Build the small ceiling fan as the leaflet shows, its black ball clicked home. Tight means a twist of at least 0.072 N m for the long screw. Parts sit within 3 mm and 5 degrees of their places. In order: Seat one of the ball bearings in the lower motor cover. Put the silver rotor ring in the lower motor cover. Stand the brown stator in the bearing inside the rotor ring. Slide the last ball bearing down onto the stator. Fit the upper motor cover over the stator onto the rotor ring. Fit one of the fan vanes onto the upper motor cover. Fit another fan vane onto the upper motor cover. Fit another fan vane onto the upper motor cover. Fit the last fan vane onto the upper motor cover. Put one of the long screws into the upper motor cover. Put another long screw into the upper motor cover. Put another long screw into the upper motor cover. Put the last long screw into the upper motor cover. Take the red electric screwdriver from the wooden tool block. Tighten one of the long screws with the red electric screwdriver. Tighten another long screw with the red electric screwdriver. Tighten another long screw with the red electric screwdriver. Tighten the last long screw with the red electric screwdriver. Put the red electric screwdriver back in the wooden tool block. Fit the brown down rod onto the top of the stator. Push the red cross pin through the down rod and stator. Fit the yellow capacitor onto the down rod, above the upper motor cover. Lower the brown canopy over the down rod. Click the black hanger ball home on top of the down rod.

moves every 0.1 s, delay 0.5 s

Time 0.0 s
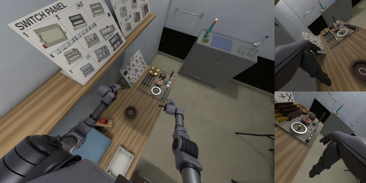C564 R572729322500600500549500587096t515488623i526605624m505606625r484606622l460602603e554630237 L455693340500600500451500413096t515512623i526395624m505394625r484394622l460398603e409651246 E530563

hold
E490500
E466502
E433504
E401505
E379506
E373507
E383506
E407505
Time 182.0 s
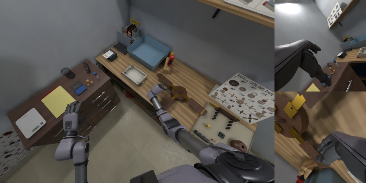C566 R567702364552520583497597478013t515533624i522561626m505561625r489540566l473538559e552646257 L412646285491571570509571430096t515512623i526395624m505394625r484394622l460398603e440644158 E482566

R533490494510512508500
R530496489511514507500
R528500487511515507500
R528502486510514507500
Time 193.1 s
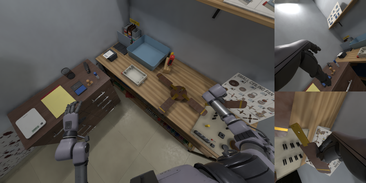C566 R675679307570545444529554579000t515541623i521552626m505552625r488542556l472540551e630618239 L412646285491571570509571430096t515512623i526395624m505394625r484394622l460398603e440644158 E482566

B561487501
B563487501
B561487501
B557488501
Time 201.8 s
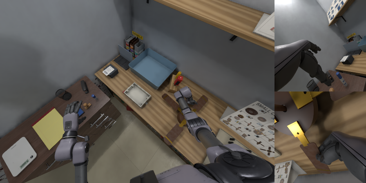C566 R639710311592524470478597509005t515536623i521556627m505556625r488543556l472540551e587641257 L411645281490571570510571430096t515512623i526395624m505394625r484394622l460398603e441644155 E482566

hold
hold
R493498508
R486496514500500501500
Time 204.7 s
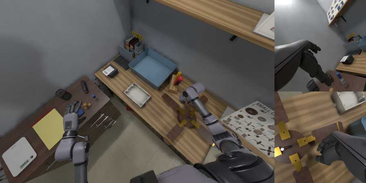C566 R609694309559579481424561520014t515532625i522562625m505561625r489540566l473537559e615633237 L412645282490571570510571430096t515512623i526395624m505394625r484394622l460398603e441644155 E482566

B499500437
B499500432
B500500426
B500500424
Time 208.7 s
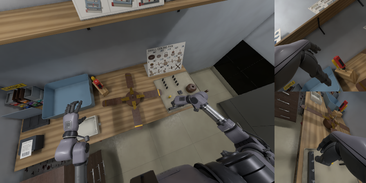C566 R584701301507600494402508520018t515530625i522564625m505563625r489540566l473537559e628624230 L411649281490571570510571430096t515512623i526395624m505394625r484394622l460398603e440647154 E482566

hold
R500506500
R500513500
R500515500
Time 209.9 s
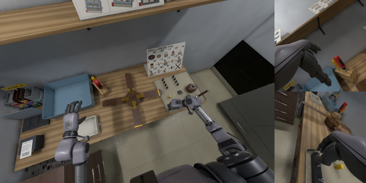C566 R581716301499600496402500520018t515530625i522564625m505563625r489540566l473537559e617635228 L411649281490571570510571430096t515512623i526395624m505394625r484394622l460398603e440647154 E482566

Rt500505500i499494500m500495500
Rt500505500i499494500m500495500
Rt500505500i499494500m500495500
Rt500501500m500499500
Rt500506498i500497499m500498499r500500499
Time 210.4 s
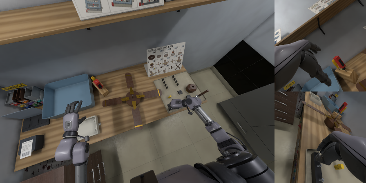C566 R581716301499600496402500520012t515533625i522561626m505560625r489540566l473537559e617635228 L411649281490571570510571430096t515512623i526395624m505394625r484394622l460398603e440647154 E482566

Rt501511496i500496498m500496498r500500497l500500498
Rt501508497i500499498m500497498
Ri500498499r500500497l500500497
Rt500505498i500497499r500500497
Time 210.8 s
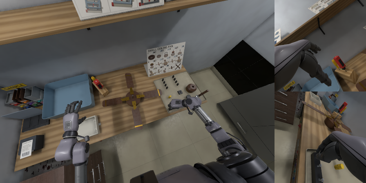C566 R581716301499600496402500520002t515538625i521555626m505555626r489540566l473537559e617635228 L411649281490571570510571430096t515512623i526395624m505394625r484394622l460398603e440647154 E482566

Rl500500498
Rr500501497l500500498
hold
R500497500t500506498r500501498l500501498
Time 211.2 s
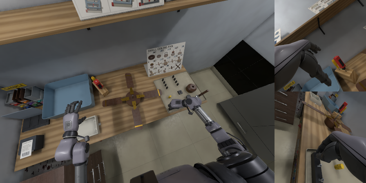C566 R581716301499600496402500520000t515539624i521554626m505555626r489540563l473537558e617635228 L411649281490571570510571430096t515512623i526395624m505394625r484394622l460398603e440647154 E482566

R500492500
R500489500r500501499
R500489500l500501499
R500492500
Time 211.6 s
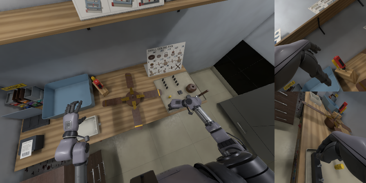C566 R581716301499600496402500520001t515539624i521554626m505555625r489540560l473537555e617635228 L411649281490571570510571430096t515512623i526395624m505394625r484394622l460398603e440647154 E482566

Rt500507498r500500499l500501499
Rm500496498
Ri500496498
Rt501507498l500500499
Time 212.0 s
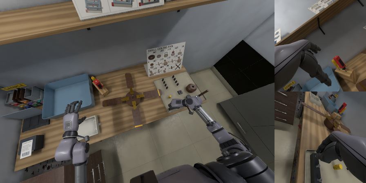C566 R581714301499600497402500520000t515539624i521554626m505555625r488542558l473538553e619634228 L411649281490571570510571430096t515512623i526395624m505394625r484394622l460398603e440647154 E482566

R501494500r500501499
R501484500l500501499
R501472500
R501463500t500508497
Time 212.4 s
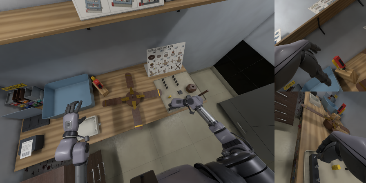C566 R581712301499600496402500520000t515539624i521554626m505555625r488542557l472539552e621632228 L411649281490571570510571430096t515512623i526395624m505394625r484394622l460398603e440647154 E482566

R490463504500498500500
R471475510500496500500
R455486516500495500500
R450494518500494500500
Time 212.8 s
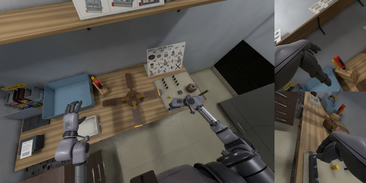C566 R581708301499600497402500520000t515539624i521553625m505555625r488543556l472540551e623629228 L411649281490571570510571430096t515512623i526395624m505394625r484394622l460398603e440647154 E482566

R450497519500493500500
R450499519500493500500
R450500519500493500500
R450500519500494500500
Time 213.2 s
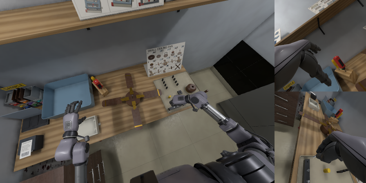C566 R576694303500600497401500517000t515540624i521553625m505555625r488543556l472540551e628623231 L411649281490571570510571430096t515512623i526395624m505394625r484394622l460398603e440647154 E482566

R450499519500494500500
R450500519500493499500
R451500518500493499500
R449500519500494500500
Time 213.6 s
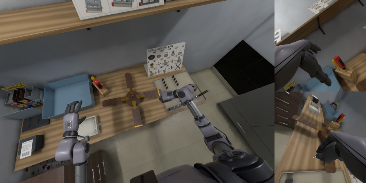C566 R555693311500600497400500508000t515540624i521553625m505555625r488543556l472540551e602644236 L411649281490571570510571430096t515512623i526395624m505394625r484394622l460398603e441647154 E482566

R451502518501494500500
R454506517501494500500
R462510514500495500500
R476514510500497499500
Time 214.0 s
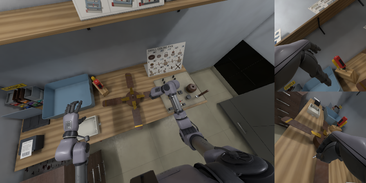C566 R533693319500600496400500498000t515540624i521553625m505555625r488543556l472540551e573652246 L411649281490571570510571430096t515512623i526395624m505394625r484394622l460398603e441647154 E482566

R489512505
R496506501501499500500
Rt500507498i500497499m500495497
hold
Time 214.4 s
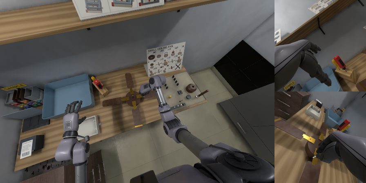C566 R512694327500600496401500488000t515540624i521553625m505555625r488543556l472540551e550648256 L411649281490571570510571430096t515512623i526395624m505394625r484394622l460398603e440647154 E482566

hold
R500501500
R500502502500501501500
R499502502
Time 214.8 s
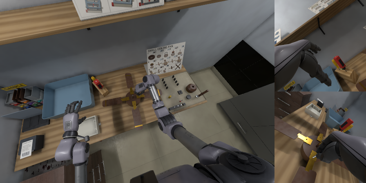C566 R505699329501600496401501485000t515540624i521553625m505555625r488543556l472540551e544645260 L411649281490571570510571430096t515512623i526395624m505394625r484394622l460398603e440647154 E482566

R500502501
R499503500
R500504500
R500504500
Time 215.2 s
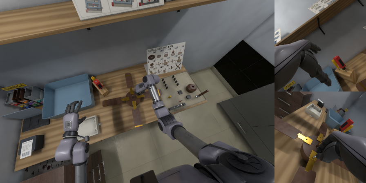C566 R505699329501600497401501485000t515539624i521554625m505555624r488543556l472540551e544645260 L411649281490571570510571430096t515512623i526395624m505394625r484394622l460398603e440647154 E482566

R501505500
R500500500
hold
hold
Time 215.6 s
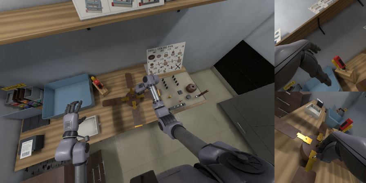C566 R505700330500600497401500485000t515539624i521554625m505555624r488543556l472540551e544645261 L411649281490571570510571430096t515512623i526395624m505394625r484394622l460398603e440647154 E482566

hold
hold
hold
R500496500
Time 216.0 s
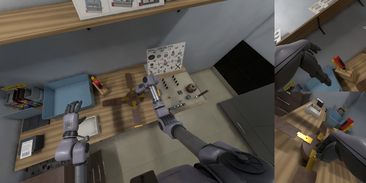C566 R505701330500600497401500485000t515539624i521553625m505555624r488543556l472540551e544645261 L411649281490571570510571430096t515512623i526395624m505394625r484394622l460398603e440647154 E482566

R500494500
R500496500m500496499
hold
hold
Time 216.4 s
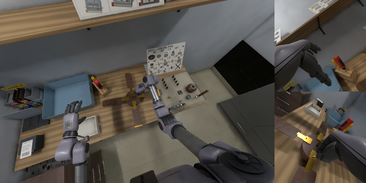C566 R505701330500600497401500485000t515539624i521553625m505555624r488543556l472540551e544645261 L411649281490571570510571430096t515512623i526395624m505394625r484394622l460398603e440647154 E482566

hold
R501501501
R501503502500500499500
R501503502
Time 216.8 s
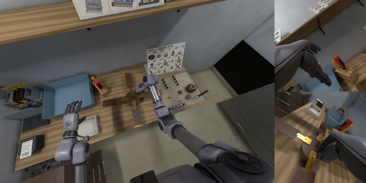C566 R505699330500600497401500485000t515540624i521553625m505555625r488543556l472540551e544645261 L411649281490571570510571430096t515512623i526395624m505394625r484394622l460398603e440647154 E482566

R500503501
R500504500
R500504500
R500504500
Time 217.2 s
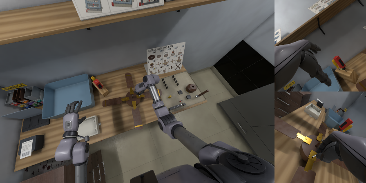C566 R505699330500600497401500485000t515540624i521553625m505556625r488543556l472540551e544645261 L411649281490571570510571430096t515512623i526395624m505394625r484394622l460398603e440647154 E482566

R500504499
R501505498
R501505499i500498499
hold
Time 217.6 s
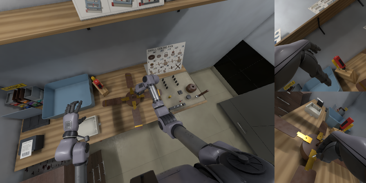C566 R505701331501600497401501485000t515540624i521553625m505556625r488543556l472540551e544644262 L411649281490571570510571430096t515512623i526395624m505394625r484394622l460398603e440647154 E482566

R500500500
hold
Ri500498500
Rt501504499
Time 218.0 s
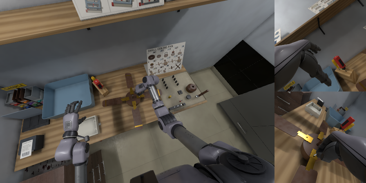C566 R505703330501600497401501485000t515544623i521552624m505553624r488543556l472540551e544644261 L411649281490571570510571430096t515512623i526395624m505394625r484394622l460398603e440647154 E482566

R500497500
R500495500
R500496500i500497499
hold
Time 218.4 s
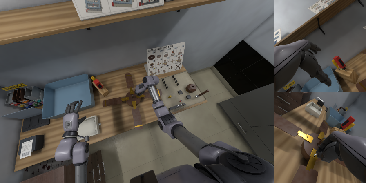C566 R505703330501600497401501485000t515544623i521551624m505553624r488543556l472540551e544644261 L411649281490571570510571430096t515512623i526395624m505394625r484394622l460398603e440647154 E482566

hold
hold
R502501502m500498499
R504502503500500501500
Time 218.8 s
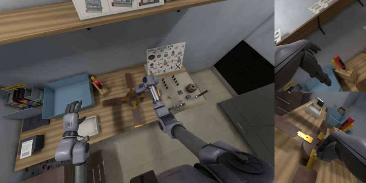C566 R505702330501600497401501485000t515544623i521552625m505553624r488543556l472540551e544644261 L411649281490571570510571430096t515512623i526395624m505394625r484394622l460398603e440647154 E482566

R503501503t501505498
hold
hold
hold
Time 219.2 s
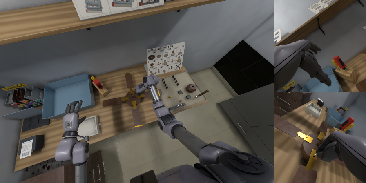C566 R505702330501600497401500485000t515544623i521552625m505553624r488543556l472540551e544644261 L411649281490571570510571430096t515512623i526395624m505394625r484394622l460398603e440647154 E482566

hold
hold
R499501500
R499502500
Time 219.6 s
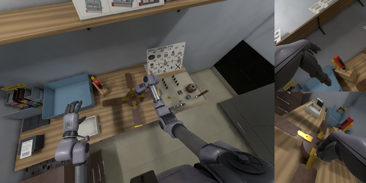C566 R506702331500600497401500485000t515544623i521551625m505552624r488543556l472540551e545644262 L411649281490571570510571430096t515512623i526395624m505394625r484394622l460398603e440647154 E482566

R500502500t501502499i500498499m500499500
R500503500r500499501l500499501
R500504500
R500504499r500499502
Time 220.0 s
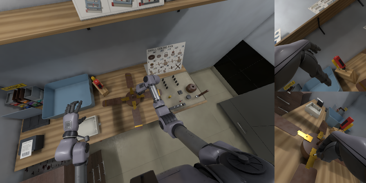C566 R506702331500600497401500485000t514544623i521552625m505552624r488543556l472540551e545644262 L411649281490571570510571430096t515512623i526395624m505394625r484394622l460398603e440647154 E482566

R500505498l500500501
R500506498
R500505498i500497499
R500502499500499500500
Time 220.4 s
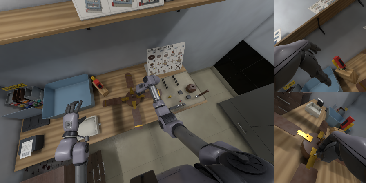C566 R506703331500600497401500485000t514543623i521552625m505552624r488542557l472540552e545644262 L411649281490571570510571430096t515512623i526395624m505394625r484394622l460398603e440647154 E482566

hold
Rt501502500r500500499
hold
Rl500500499
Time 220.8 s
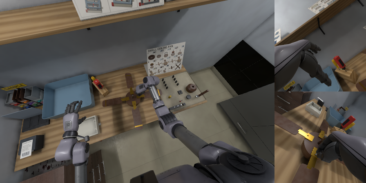C566 R506705331500600497401500485000t514543623i521553625m505552624r488542558l472540553e545644262 L411649281490571570510571430096t515512623i526395624m505394625r484394622l460398603e440647154 E482566

R502502500500501499500
R503504499m500499500
R503506499
R503506499
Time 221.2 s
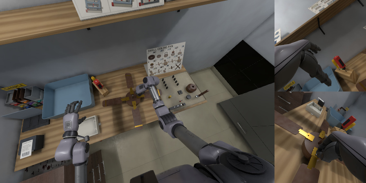C566 R506706330500600497401500484000t515545623i521550624m505552624r488542558l472540553e545644262 L411649281490571570510571430096t515512623i526395624m505394625r484394622l460398603e440647154 E482566

R501504500t501503499i500497499r500501500
R500504500t501504498m500499499r500501499
hold
Rl500501499
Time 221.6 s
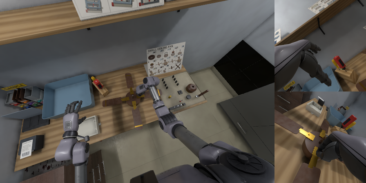C566 R507707330501600496401501485000t515545623i521551625m505551624r488542557l472540552e545644262 L411649281490571570510571430096t515512623i526395624m505394625r484394622l460398603e440647154 E482566

Rr500500499
Rt501504499
Rt501497500i500502500m500505501r500499502l500499502
Rt500487502i501512501m500514502r500497506l501497505
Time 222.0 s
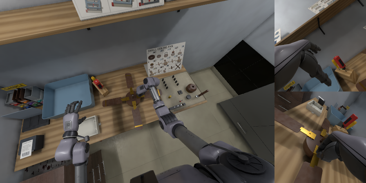C566 R507709330501600496401501485000t515544623i521553625m505551624r488543557l472540552e545644262 L411649281490571570510571430096t515512623i526395624m505394625r484394622l460398603e440647154 E482566

Rt500481501i501516500m500516501r500498506l500499505
Rt500484501i501514500m500515501r500499506l501498506
Ri501510499m500510500r500500505l500499504
Ri500504500m500503500
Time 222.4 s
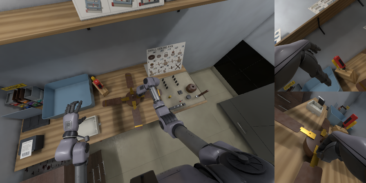C566 R507709330501600497401501485000t515544623i521553625m505551624r488543556l472541551e545644262 L411649281490571570510571430096t515512623i526395624m505394625r484394622l460398603e440647154 E482566

Ri500501500l500500501
hold
Ri500499500
hold
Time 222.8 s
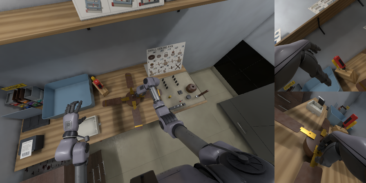C566 R507709330501600497401501485027t515526624i522568625m505568625r489540563l473538558e545644262 L411649281490571570510571430096t515512623i526395624m505394625r484394622l460398603e440647154 E482566

hold
hold
hold
R501489500t500502500i500499500m500498500
